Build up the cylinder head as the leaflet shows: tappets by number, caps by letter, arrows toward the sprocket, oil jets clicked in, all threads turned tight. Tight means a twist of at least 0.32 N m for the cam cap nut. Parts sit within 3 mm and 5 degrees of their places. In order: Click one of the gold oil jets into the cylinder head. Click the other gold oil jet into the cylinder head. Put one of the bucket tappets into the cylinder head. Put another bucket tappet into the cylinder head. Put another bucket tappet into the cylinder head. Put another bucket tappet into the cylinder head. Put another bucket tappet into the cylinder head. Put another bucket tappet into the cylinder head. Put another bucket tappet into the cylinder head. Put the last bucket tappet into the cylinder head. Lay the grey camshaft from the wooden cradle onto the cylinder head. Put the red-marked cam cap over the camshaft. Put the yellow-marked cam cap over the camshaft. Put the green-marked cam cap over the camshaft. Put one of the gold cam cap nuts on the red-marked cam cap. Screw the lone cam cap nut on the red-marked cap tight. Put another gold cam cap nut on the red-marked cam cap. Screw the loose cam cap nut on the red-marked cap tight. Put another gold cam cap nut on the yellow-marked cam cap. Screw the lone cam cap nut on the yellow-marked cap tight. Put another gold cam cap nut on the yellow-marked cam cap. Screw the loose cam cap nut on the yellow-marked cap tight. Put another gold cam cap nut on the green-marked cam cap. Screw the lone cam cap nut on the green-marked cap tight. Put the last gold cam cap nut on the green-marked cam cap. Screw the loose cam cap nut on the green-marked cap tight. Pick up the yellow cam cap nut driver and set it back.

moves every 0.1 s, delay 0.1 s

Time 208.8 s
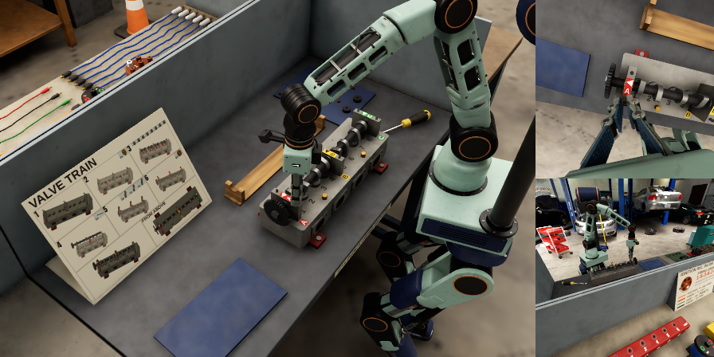C546 R516741468500600500514500599010e588634501

R500500500500524500500
R500501500500547500500
R500501500501554500500
R500501500501554500500
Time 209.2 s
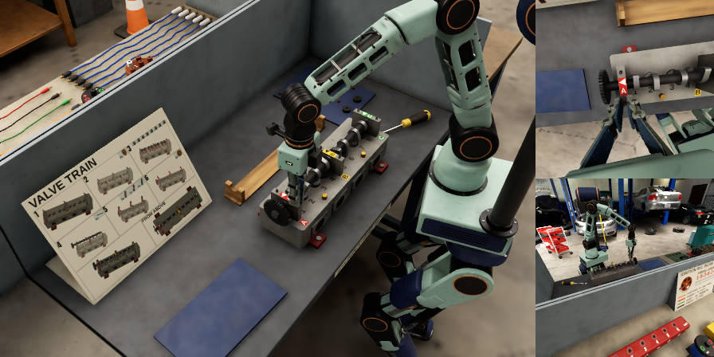C546 R516741468500600500564500577010e589634499

R500500500501555500500
R500500500501555500500
R500500500501554500500
R500500500501555500500
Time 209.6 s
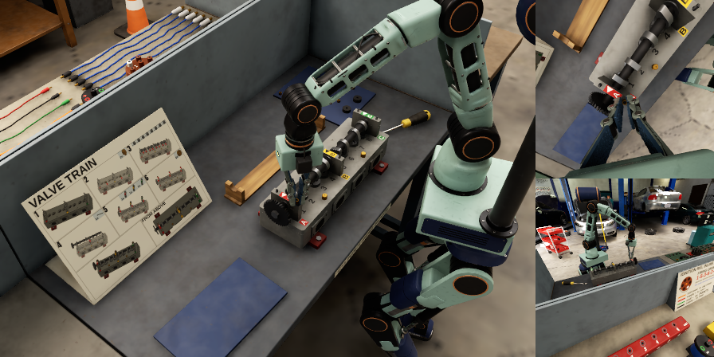C546 R516741468500600500600500503010e590633496

R499500500500554500500
R499500500500555500500
R499500500501554500500
R500500500501555500500
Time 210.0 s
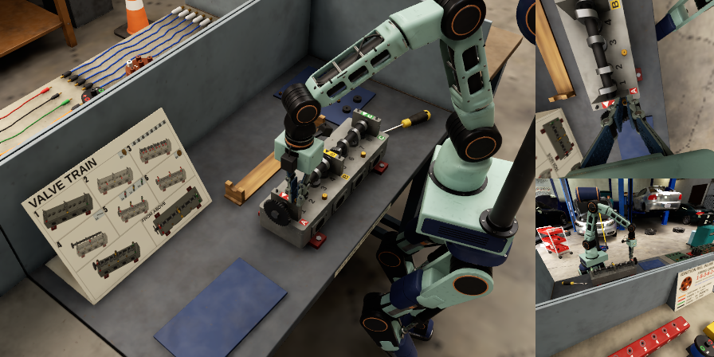C546 R516741468500600500570500429010e590633494

R500500500500555500500
R500500500500554500500
R499500500501554500500
R499500500501555500500
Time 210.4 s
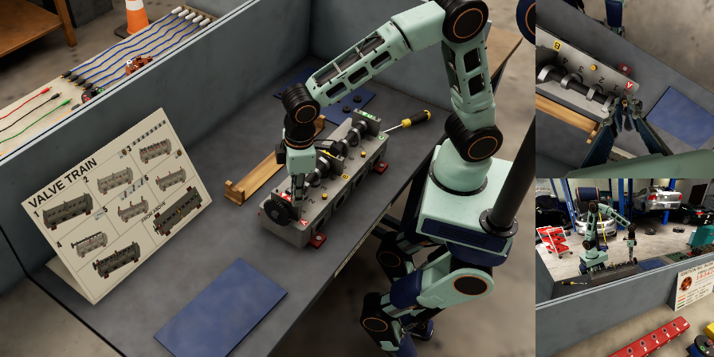C546 R516741468500600500483500401010e591633491

R499500500501555500500
R500500500501555500500
R500500500501555500500
R500500500501554500500
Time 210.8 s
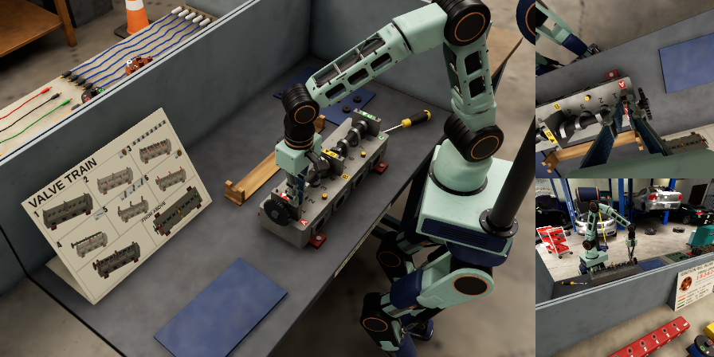C546 R516741468500600500421500438010e591633489

R500500500501555500500
R499500500501555500500e503500491
R499500500501555500500
R500500500501554501500
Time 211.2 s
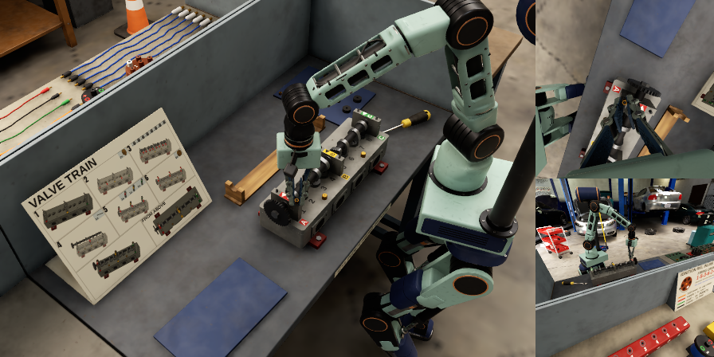C546 R516741468501600500402501517010e592634486

R500500500501554501500
R499500500501549500510
R499500500500520500505
R500500500500487500500
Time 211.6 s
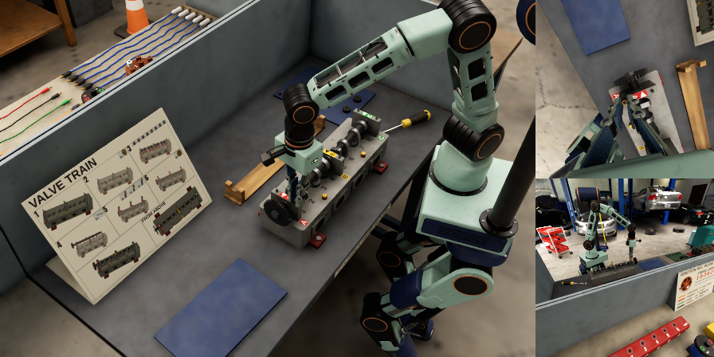C546 R515741468500600500429500571019e593634484

R501500501500463500500
R500500500500450500500
R500500500499446500500
R500500500499445500500
